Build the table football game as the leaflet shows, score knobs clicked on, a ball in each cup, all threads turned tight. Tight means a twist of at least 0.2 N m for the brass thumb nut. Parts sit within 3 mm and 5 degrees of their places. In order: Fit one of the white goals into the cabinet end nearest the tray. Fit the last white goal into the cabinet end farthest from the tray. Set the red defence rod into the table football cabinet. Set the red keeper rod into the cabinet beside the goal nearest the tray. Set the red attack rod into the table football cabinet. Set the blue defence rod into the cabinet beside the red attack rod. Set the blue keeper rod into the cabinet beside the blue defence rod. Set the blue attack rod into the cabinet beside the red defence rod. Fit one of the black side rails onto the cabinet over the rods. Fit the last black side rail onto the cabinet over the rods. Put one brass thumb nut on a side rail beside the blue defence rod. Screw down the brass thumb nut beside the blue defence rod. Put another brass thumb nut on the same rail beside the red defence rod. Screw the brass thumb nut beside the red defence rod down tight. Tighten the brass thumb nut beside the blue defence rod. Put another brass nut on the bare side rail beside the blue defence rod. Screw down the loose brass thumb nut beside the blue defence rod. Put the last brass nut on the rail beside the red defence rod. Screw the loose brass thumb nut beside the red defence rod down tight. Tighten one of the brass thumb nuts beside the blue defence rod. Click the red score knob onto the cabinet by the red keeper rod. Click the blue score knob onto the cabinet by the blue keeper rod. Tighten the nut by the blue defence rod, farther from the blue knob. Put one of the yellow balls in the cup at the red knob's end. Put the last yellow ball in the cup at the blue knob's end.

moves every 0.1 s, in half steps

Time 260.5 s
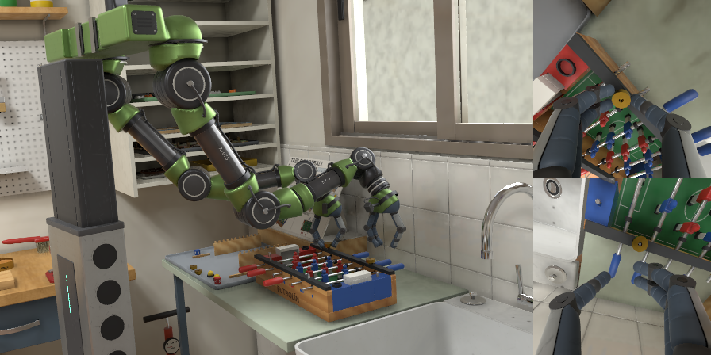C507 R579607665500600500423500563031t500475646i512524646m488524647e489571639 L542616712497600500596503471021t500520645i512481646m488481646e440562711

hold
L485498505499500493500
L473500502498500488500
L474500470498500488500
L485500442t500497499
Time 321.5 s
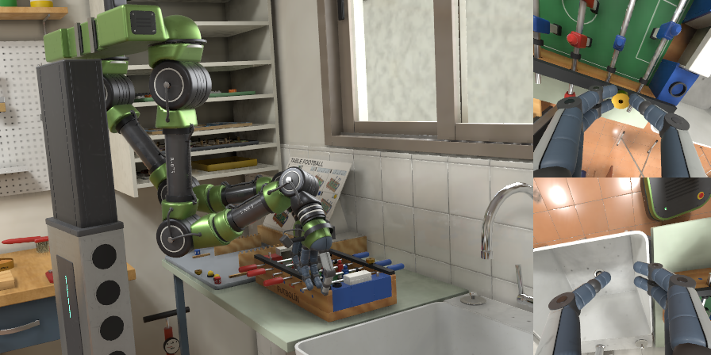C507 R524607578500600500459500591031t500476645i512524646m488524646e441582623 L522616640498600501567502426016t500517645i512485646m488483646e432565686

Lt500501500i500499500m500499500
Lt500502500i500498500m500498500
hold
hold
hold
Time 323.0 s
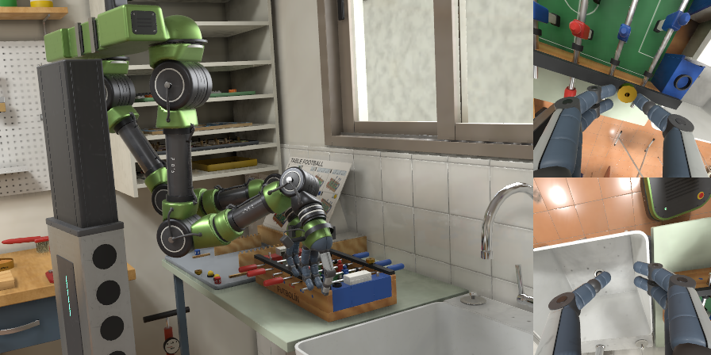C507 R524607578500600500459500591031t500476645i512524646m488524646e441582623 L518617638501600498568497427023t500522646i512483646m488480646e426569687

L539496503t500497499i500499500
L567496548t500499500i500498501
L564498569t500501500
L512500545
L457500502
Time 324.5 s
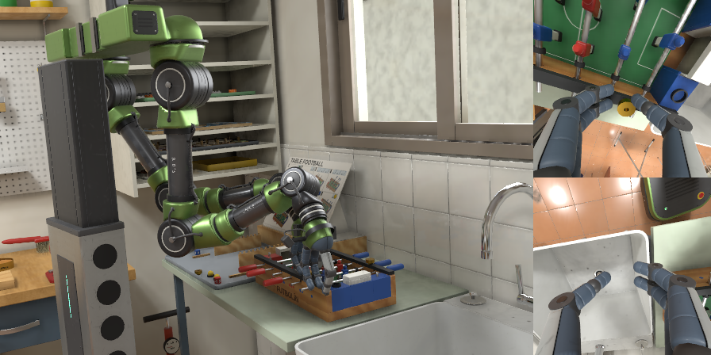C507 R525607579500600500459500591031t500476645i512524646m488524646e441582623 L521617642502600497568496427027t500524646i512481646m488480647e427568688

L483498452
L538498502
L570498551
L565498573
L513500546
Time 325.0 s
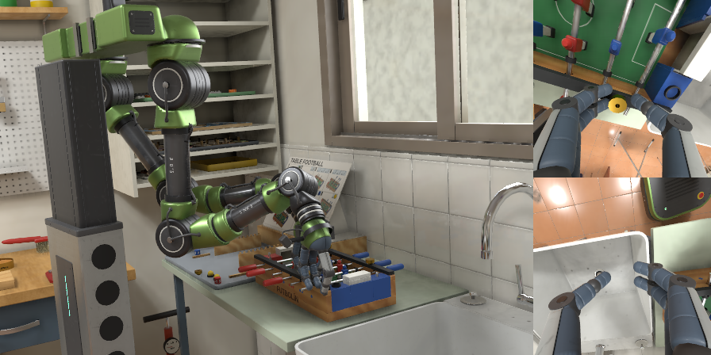C507 R524607578500600500459500591031t500476645i512524646m488524646e441582623 L525617642502600498568497427026t500521645i512479647m488477647e431565687

L457500502
L424500451
L433496428
L483498452
L538498502
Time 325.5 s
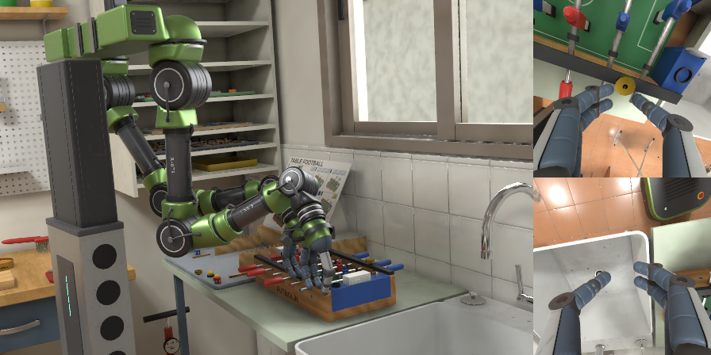C507 R524607578500600500459500591031t500476645i512524646m488524646e441582623 L517617636502600498568497427024t500521645i512480647m488480647e425569686

L570498551
L565498573
L513500546
L457498502
L424498451
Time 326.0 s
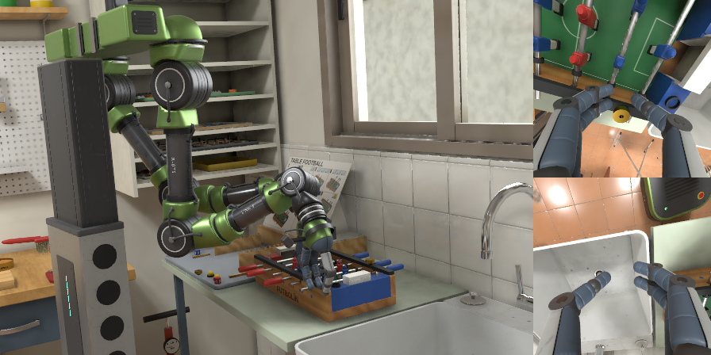C507 R525607579500600500459500591031t500476645i512524646m488524646e441582623 L524617644502600497568497427024t500521645i512480647m488480647e430567689

L433496428
L484498453
L538498502
L570498551
L564498572
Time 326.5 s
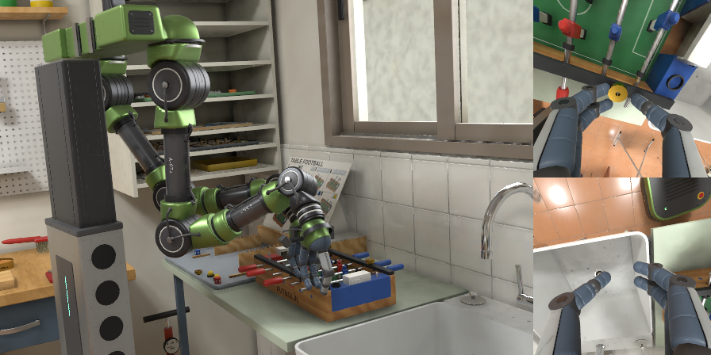C507 R524607578501600500459500591031t500476645i512524646m488524646e441582623 L522616638502600498568497427026t500521645i512476648m488479647e430566686

L513500546
L457500502
L424500451
L433496428
L482498455
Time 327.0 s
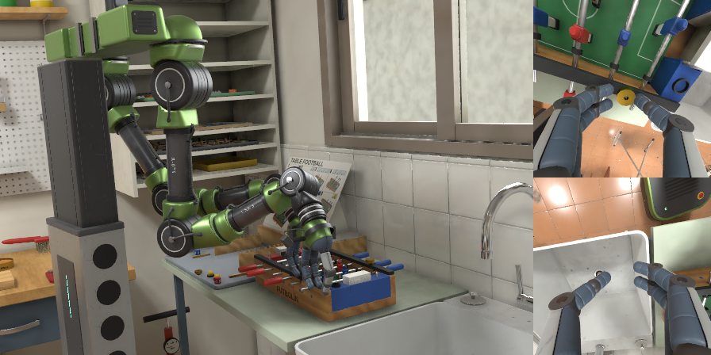C507 R524607578500600500459500591031t500476645i512524646m488524646e441582623 L518617638502600497568497427026t500523646i512480647m488480647e425569687

L539498503
L570498551
L565498570i500503499
L512498545
L457500502
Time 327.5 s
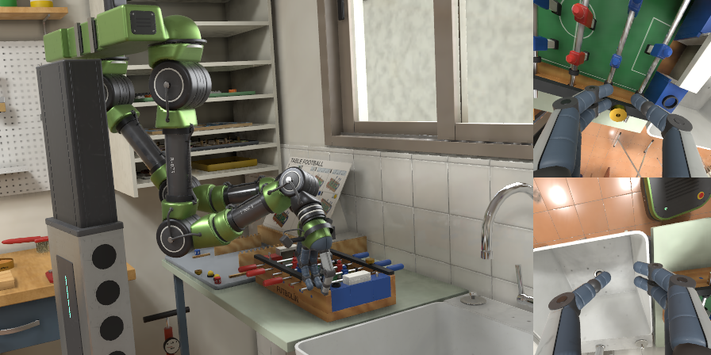C507 R525607579500600500459500591031t500476645i512524646m488524646e441582623 L526617644502600497568497427024t500521645i512480647m488479647e432565688

L424500451
L433496428
L482498455
L538498502
L570498551
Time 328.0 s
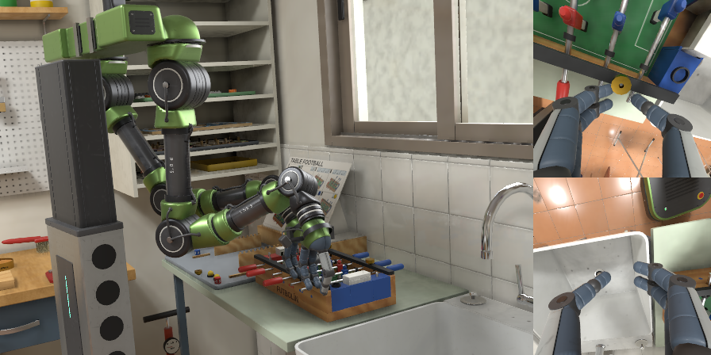C507 R524607578501600500459500591031t500476645i512524646m488524646e441582623 L519617636502600498568497427025t500521645i512477647m488480647e427567686

L565498570
L513498546
L457500502
L424498451
L433496428
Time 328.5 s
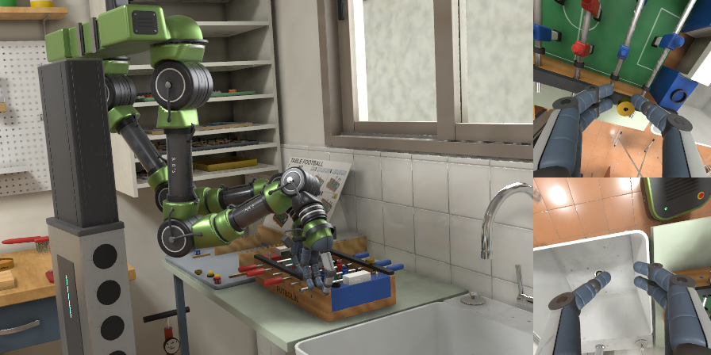C507 R525607579500600500459500591031t500476645i512524646m488524646e441582623 L521617642502600497568496427027t500524646i512480647m488480647e427568688

L482498455
L538498502
L570498551
L565498570
L513500546
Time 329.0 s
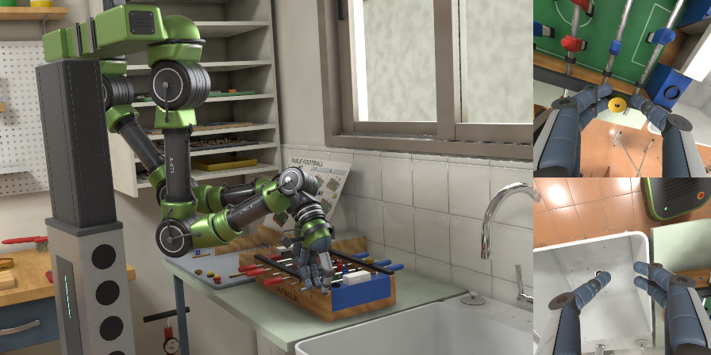C507 R524607578500600500459500591031t500476645i512524646m488524646e441582623 L525617642502600498568497427026t500521645i512479647m488476647e431565687

L457500502
L424498451
L432496429
L476500460
L526500509
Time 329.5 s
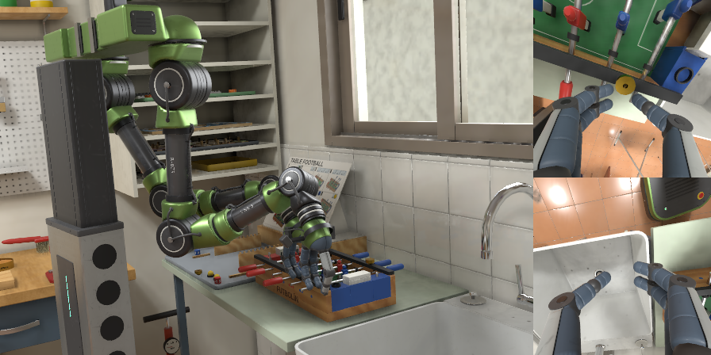C507 R524607578500600500459500591031t500476645i512524646m488524646e441582623 L516617636502600498568497427024t500521645i512480647m488480646e425569686

L542500530
hold
hold
hold
hold
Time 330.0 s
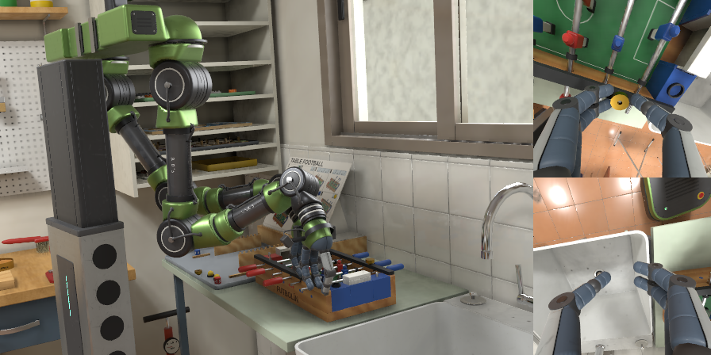C507 R524607579500600500459500591031t500476645i512524646m488524646e441582623 L522617640502600497568497427024t500521645i512480646m488479647e429567687

L497498500
L498498501
hold
Lm500502500
hold
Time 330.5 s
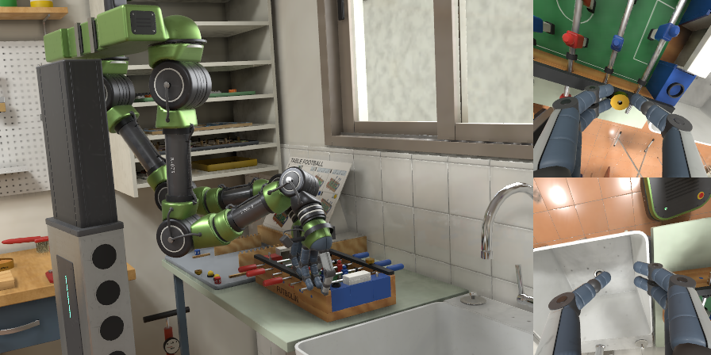C507 R524607578500600500459500591031t500476645i512524646m488524646e441582623 L522617640502600497568497427024t500521645i512480646m488479647e429567687

hold
hold
L500498494
L508496494m500502499
L524496519
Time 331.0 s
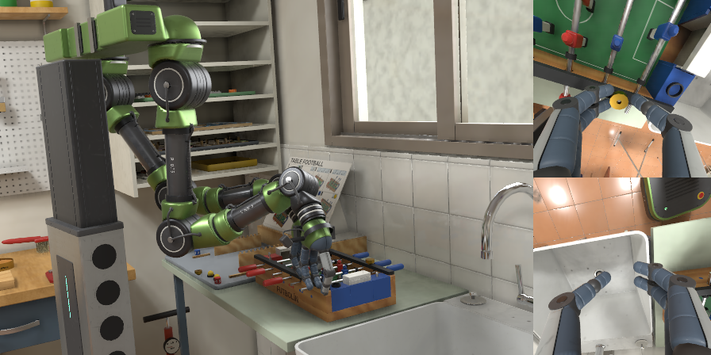C507 R524607578500600500459500591031t500476645i512524646m488524646e441582623 L522617639502600498568497427025t500521645i512480646m488478647e429566687

L532498546m500504499
L500498537502502499500m500507498
L453500501500506500500
L424500454500508500500m500501500
L433496431499508498500m500498501
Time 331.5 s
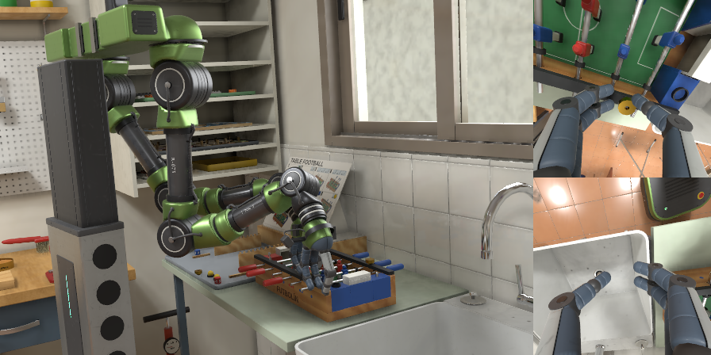C507 R525607579500600500459500591031t500476645i512524646m488524646e441582623 L520617642502600498566497425026t500525646i512480646m488482646e427568688

L478500453500508500500
L536498499500508500500
L572498544500508500500
L570498567500508500500
L516500544500508500500
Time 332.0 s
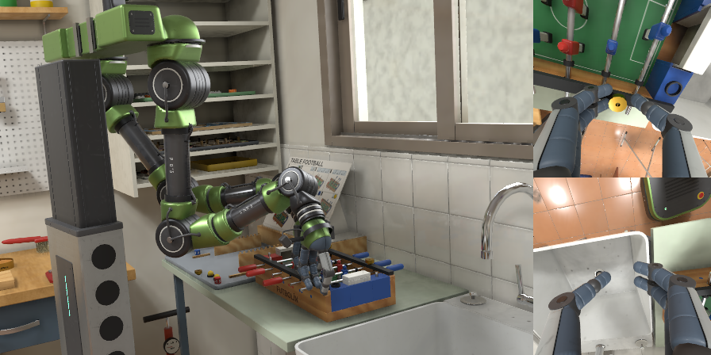C507 R524607578500600500459500591031t500476645i512524646m488524646e441582623 L525617641502600498561497421026t500521645i512479647m488477648e432565687

L458500507500508500500m500504499
L421498460500508500500
L424496439500508500500
L475498455500508500500
L536498496500508500500
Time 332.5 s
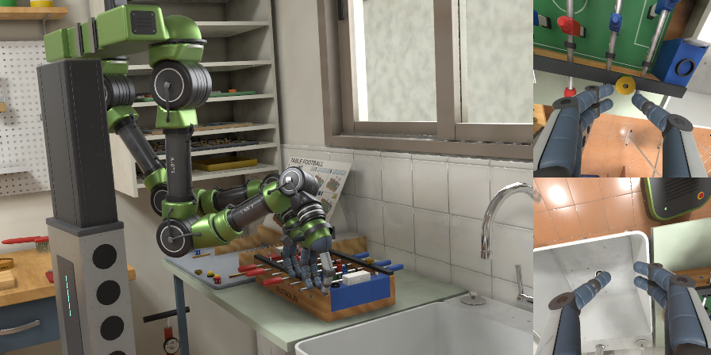C507 R524607578500600500459500591031t500476645i512524646m488524646e441582623 L516617636502600498557497418024t500522645i512480647m488480647e426569687

L575498539500508500500
L576498559500508500500
L521500543500508500500
L458500509499508498500m500503499
L415500468499508498500
